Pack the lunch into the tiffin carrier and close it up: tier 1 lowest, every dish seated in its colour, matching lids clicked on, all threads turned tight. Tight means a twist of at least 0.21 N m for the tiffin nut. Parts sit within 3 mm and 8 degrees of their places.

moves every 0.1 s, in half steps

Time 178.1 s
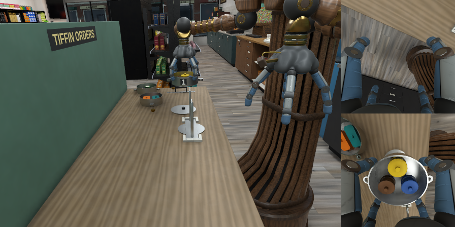C522 R516576588500600501564501423154t500413679i586499679m500586679r414499679e523516690 L585565417500600500409500541196t500610679i610500679m500390679r390500679e685523405

R507446408497436499500e437466409
R507454412497438499500i462502497e446474413
R507464417498440501500e454478414
R506476415498438501500e459486411
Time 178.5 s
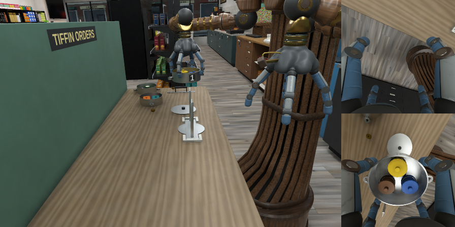C522 R518567567500600501593500462154t500413679i586499679m500586679r414499679e511510670 L586565417500600500409500541196t500610679i610500679m500390679r390500679e685523405

R506486410498434501500e463492402
R508490405498430501500e467494400
R509492402498430501500e472494397
R507488403498430501500e478492396
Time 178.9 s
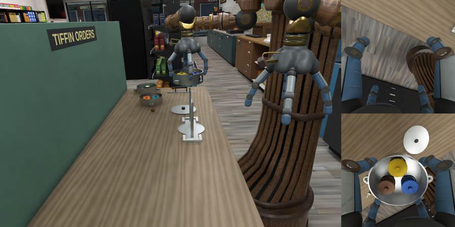C522 R519565546500600501599500514154t500413679i586499679m500586679r414499679e503508647 L585565417500600500409500541196t500610679i610500679m500390679r390500679e685523405

R508490409498434501500e485494404
R508502421498442501500e491500419
R505512434498450501500e495506435
R505520450498462501500e498512449
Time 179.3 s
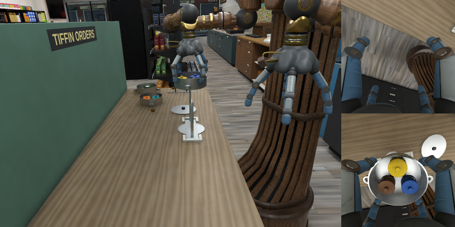C522 R520566527500600501582499557154t500413679i586499679m500586679r414499679e501507628 L586565417500600500409500541196t500610679i610500679m500390679r390500679e685523405

R503520464498472501500e499512464
R502510483498486501500
hold
R500496504
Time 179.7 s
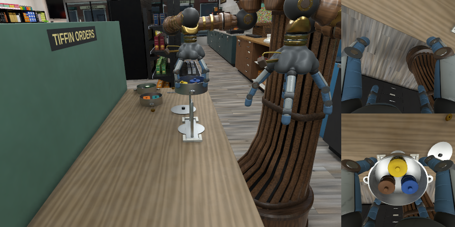C522 R520569522500600501574499568154t500413679i586499679m500586679r414499679e501509623 L585565417500600500409500541196t500610679i610500679m500390679r390500679e685523405

hold
R502496504498500501500
Ri462503497m501461497r537503497
R501498502
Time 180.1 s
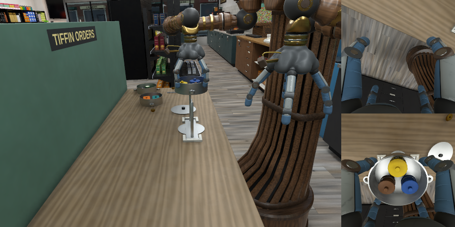C522 R520569522500600500574500567154t500413679i586499679m500586679r414500679e501509624 L586565417500600500409500541196t500610679i610500679m500390679r390500679e685523405

R499516503
R499538503
R499548503500502500500
R499546503
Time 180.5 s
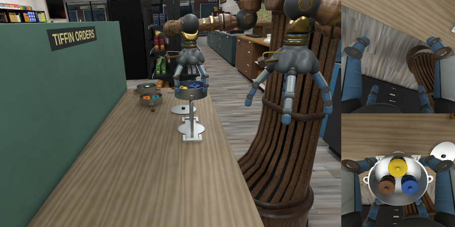C522 R520577522500600500574500567153t500413679i586500679m500586679r414500679e501514624 L586565417500600500409500541196t500610679i610500679m500390679r390500679e685523405

R501538502e502518499
R501524502e501506497
R502508504
R502500504
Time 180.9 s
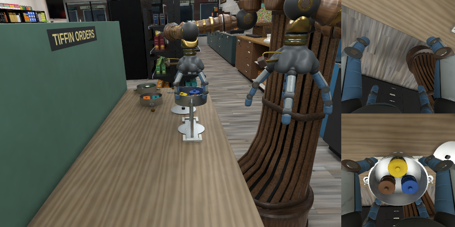C522 R520583522500600500574500567153t500414679i587499679m501586679r414500679e501517624 L586565417500600500409500541196t500610679i610500679m500390679r390500679e685523405

hold
hold
R501494502
Ri461504497m500461497r537501498
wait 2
R499494503
hold
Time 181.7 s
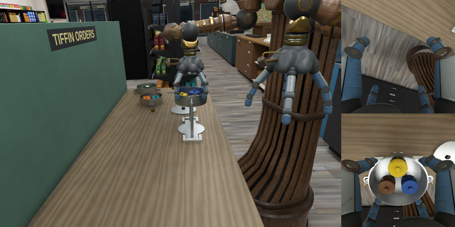C522 R519583522500600500574500567153t500414679i586500679m500586679r414500679e501517624 L586565417500600500409500541196t500610679i610500679m500390679r390500679e685523405

R502494504
hold
R501506502
R501528502
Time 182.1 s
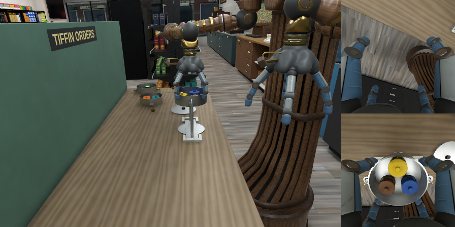C522 R519584522500600500574500567153t500414679i586500679m500586679r414500679e501517624 L586565417500600500409500541196t500610679i610500679m500390679r390500679e685523405

R501548502
R502562504
R501566502
R501568502e507534496
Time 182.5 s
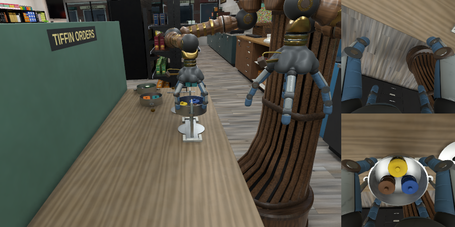C522 R519598522500600500574500567153t500414679i586500679m500586679r414500679e503525624 L585565417500600500409500541196t500610679i610500679m500390679r390500679e685523405

R501568502e507532496
R502568504e509536495
R502562504e509534495
R502552504e507526496
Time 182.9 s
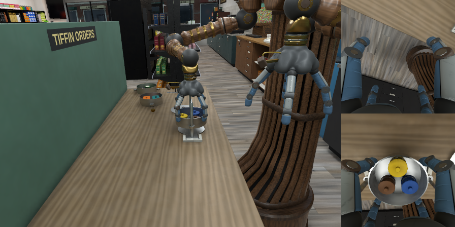C522 R519614522500600500574500567153t500414679i586500679m500586679r414500679e504533624 L586565417500600500409500541196t500610679i610500679m500390679r390500679e685523405

R501540502
R501528502
R501514502
R502504504i461504497r538503497
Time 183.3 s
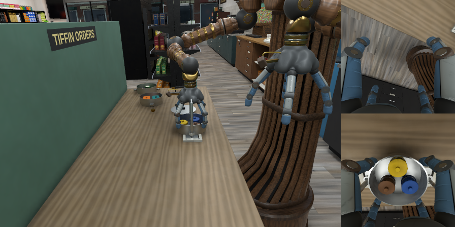C522 R519621522500600500574500567153t500414679i586500679m500586679r414500679e505537624 L586565417500600500409500541196t500610679i610500679m500390679r390500679e685523405

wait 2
R501500502t500518500i471503499m500471499r529502499
Rt500506501i490501501m500490501r510501501
Rt500499500i501500500m500500501r499500500
Rt500498500i501500500m500501500r499500500
Rt500498500i501500500m500501500r499500500
Rt500498500i502500500m500501500r498500500
Rt500494500i505500500m500505500r495500500
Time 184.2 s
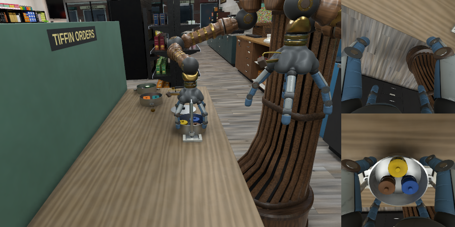C522 R519621522500600500574500567160t500411679i589500679m500590679r411500679e505537624 L586565417500600500409500541196t500610679i610500679m500390679r390500679e685523405

Rt500490500i511500500m500512500r489500500
Rt500491500m500509500
Ri506500500r494500500
hold
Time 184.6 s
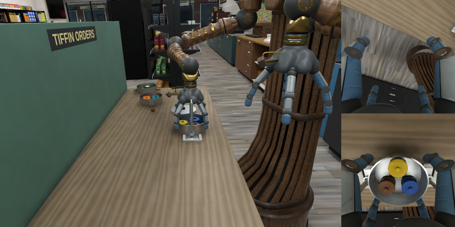C522 R519621522500600500574500567180t500400679i600500679m500599679r400500679e505537624 L586565417500600500409500541196t500610679i610500679m500390679r390500679e685523405

hold
hold
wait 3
R502478504
R502454504
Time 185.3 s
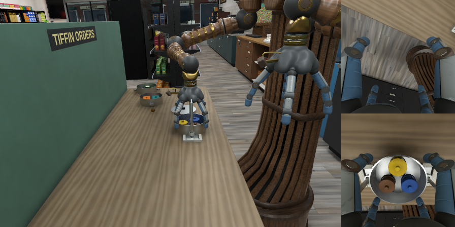C522 R519618522500600500574500567180t500400679i600500679m500599679r400500679e505536624 L586565417500600500409500541196t500610679i610500679m500390679r390500679e685523405

R501426502
R503406501
R501388502e486438494
R501376502e486428494
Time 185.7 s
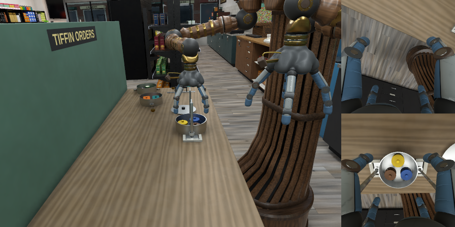C522 R519597522499600500574501567180t500400679i600500679m500599679r400500679e503526625 L586565417500600500409500541196t500610679i610500679m500390679r390500679e685523405

R501372502e489432492
R502378504e492436493
R500394504502502499500e494444489
R497412511502506499500e496456497
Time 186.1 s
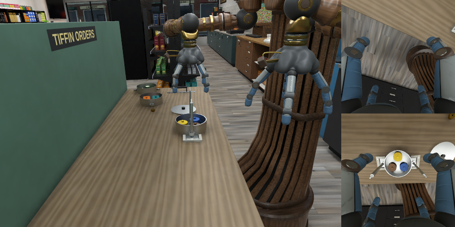C522 R519572522499600500575501566180t500400679i600500679m500599679r400500679e501512624 L586565417500600500409500541196t500610679i610500679m500390679r390500679e685523405

R490430524500516500500e499466514
R483446536500526500500e499472532
R476466549502536499500e501484540
R470484559502542499500e503494553
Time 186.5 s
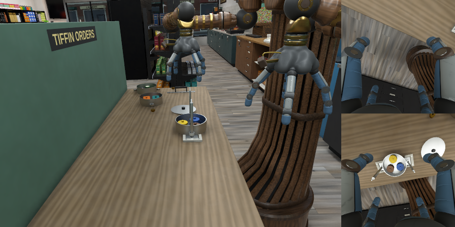C522 R515562531499600500588500547180t500400679i600500679m500599679r400500679e501506631 L586565417500600500409500541196t500610679i610500679m500390679r390500679e685523405

R464502569500550500500e507504564
R458518579500560500500e511516580
R455526585499564498500e517520586
R452528589500566500500e520518584
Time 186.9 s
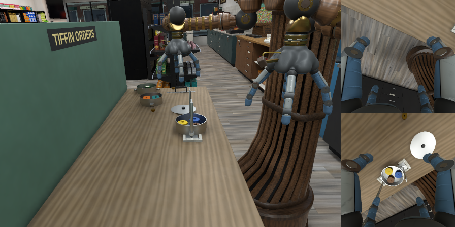C522 R506566545500600500600500510180t500400679i600500679m500599679r400500679e504509649 L586565417500600500409500541196t500610679i610500679m500390679r390500679e685523405

R452526592502568499500e525520584
R453528591502568499500e528522582
R453526591500568500500e531518574
R453528591501568502500e533518575
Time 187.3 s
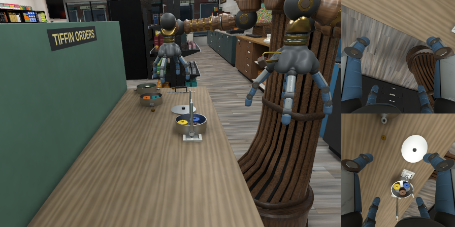C522 R494573568500600500588500452180t500400679i600500679m500599679r400500679e510513668 L586565417500600500409500541196t500610679i610500679m500390679r390500679e685523405

R453528591501568502500e535518570
R453526591500568500500
R452526592500568500500
R452528592502566499500
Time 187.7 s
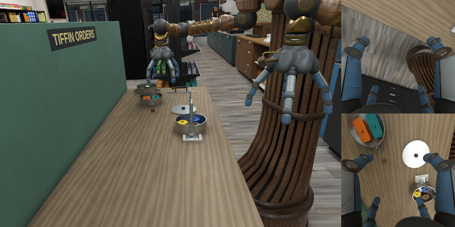C522 R483579587500600499551499414180t500400679i600500679m500599679r400500679e519518684 L586565417500600500409500541196t500610679i610500679m500390679r390500679e685523405

R453528591502566499500e535514549
R453526591501568502500
R453526591501568502500
R453526591501568502500
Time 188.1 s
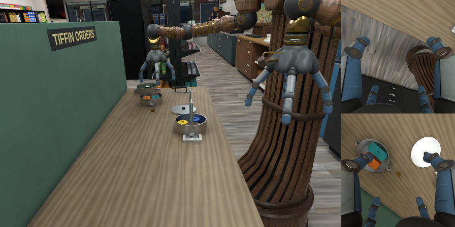C522 R474584605500600500508499400180t500400679i600500679m500599679r400500679e527522694 L586565417500600500409500541196t500610679i610500679m500390679r390500679e685523405

R451528590501568502500e529514528
R452526589500566500500
R457524584500562500500
R463522574501556502500
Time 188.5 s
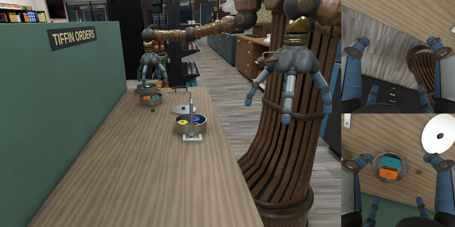C522 R462591626501600499453500412180t500400679i600500679m500599679r400500679e534527701 L586565417500600500409500541196t500610679i610500679m500390679r390500679e685523405

R470516559501542502500
R479512541501530502500e505502504
R491506521503516501500e501498502
Re496498497
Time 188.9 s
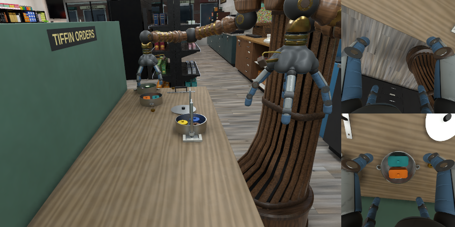C522 R458594634500600500437500422180t500400679i600500679m500599679r400500679e537528702 L586565417500600500409500541196t500610679i610500679m500390679r390500679e685523405

R502498499
hold
hold
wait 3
R502500499
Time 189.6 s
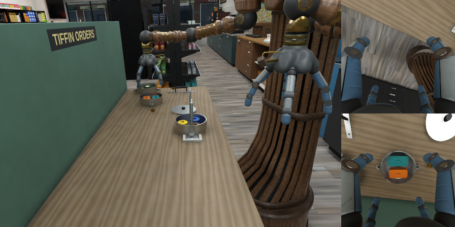C522 R458594633500600500437500422180t500400679i600500679m500599679r400500679e536528702 L586565417500600500409500541196t500610679i610500679m500390679r390500679e685523405

hold
R503500501
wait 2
R503518501
R503540501
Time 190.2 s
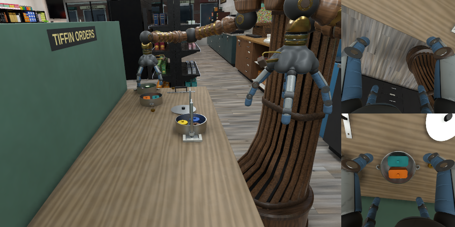C522 R458594633500600500437500422180t500400679i600500679m500599679r400500679e537529702 L586565417500600500409500541196t500610679i610500679m500390679r390500679e685523405

R503562501
R501576502e507538492
R501578502e507536492
R503572501e506534490
